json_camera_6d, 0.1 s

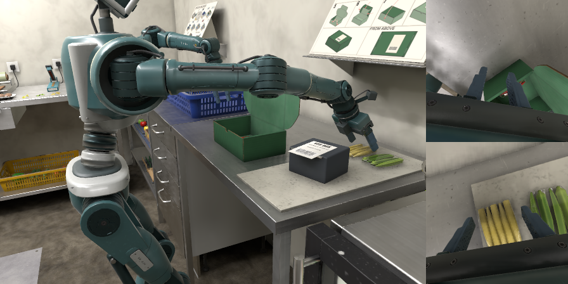R 475 1 1037, 56 69 46, 36 30 -88, 83. L 40 -170 1294, 25 94 22, 88 -13 -46, 35. Base. Camera 402, -4 -94 -33
{"right": {"position": [0.475, 0.001, 1.037], "rotation": [0.748, -0.658, 0.085, 0.362, 0.297, -0.884], "gripper": 0.083}, "left": {"position": [0.040, -0.170, 1.294], "rotation": [0.406, -0.314, 0.858, 0.878, -0.126, -0.462], "gripper": 0.035}, "base": [0.000, 0.000, 0.000]}

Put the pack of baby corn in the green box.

{"right": {"position": [0.475, 0.017, 1.042], "rotation": [0.741, -0.666, 0.081, 0.364, 0.297, -0.883], "gripper": 0.080}, "left": {"position": [0.040, -0.170, 1.294], "rotation": [0.407, -0.314, 0.858, 0.878, -0.125, -0.462], "gripper": 0.035}, "base": [0.000, 0.000, 0.000]}
